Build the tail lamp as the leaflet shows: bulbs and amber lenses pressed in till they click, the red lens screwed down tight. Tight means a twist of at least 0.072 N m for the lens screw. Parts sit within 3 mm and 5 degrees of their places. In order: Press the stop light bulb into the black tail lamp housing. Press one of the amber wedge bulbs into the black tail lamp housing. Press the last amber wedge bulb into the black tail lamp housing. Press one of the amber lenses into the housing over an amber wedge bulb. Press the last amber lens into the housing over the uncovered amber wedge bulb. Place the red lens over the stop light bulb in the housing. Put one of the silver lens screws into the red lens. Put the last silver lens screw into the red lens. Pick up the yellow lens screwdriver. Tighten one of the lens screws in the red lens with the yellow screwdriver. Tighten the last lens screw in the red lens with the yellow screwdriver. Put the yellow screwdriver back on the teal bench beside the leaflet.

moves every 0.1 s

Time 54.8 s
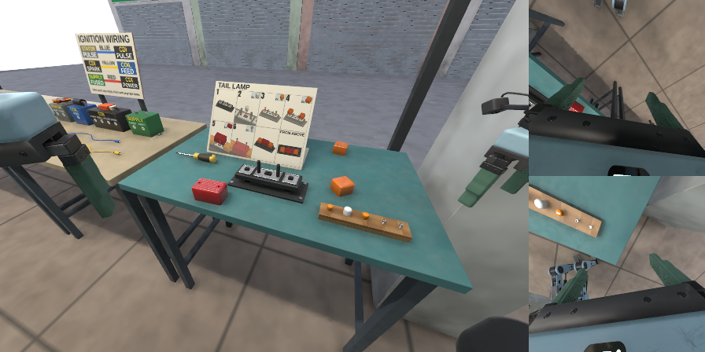C535 R605559317500600499595500530110e640512249 L438540285500600501405500469110e383521246 E483536

hold
B503501497
B510504490
B520508481
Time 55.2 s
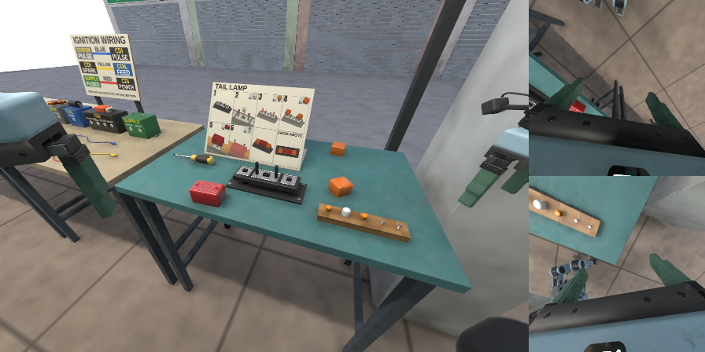C535 R605559317500600499595501530110e640512250 L438540285500600501405500469110e382521244 E483536

B530512471
B539515462
B547517455
B553518449
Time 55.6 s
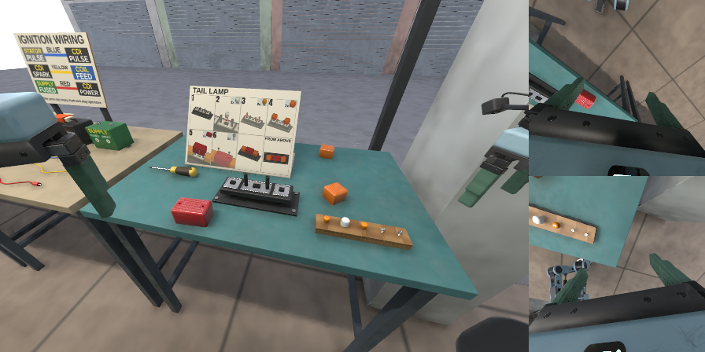C535 R605559317500600499595500530110e641512250 L438540285500600501405500469110e384521241 E483536

B558520444
B561521441
B562522440
B562522441
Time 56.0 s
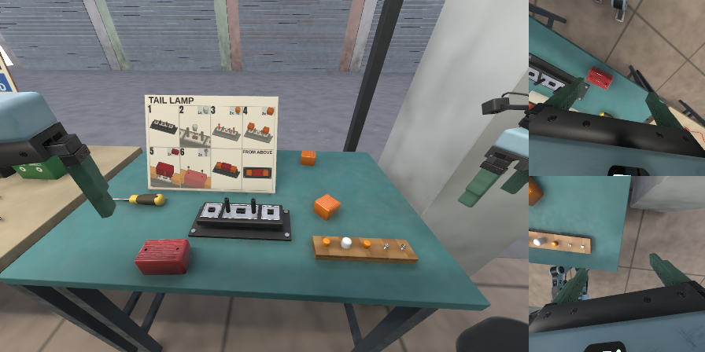C535 R605559317500600499595501530110e640512249 L438540285500600501405500469110e383521246 E483536

B560521443
B557519445
B551518450
B544516457
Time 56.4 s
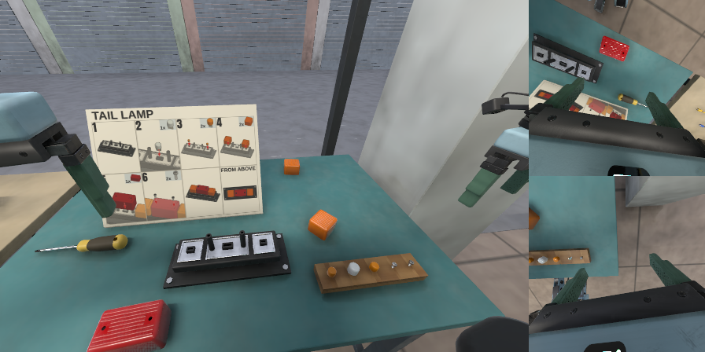C535 R605559317500600499595501530110e641512249 L438540285500600500405500469110e384521241 E483536

B536513465
B528510473
B518507482
B508503492
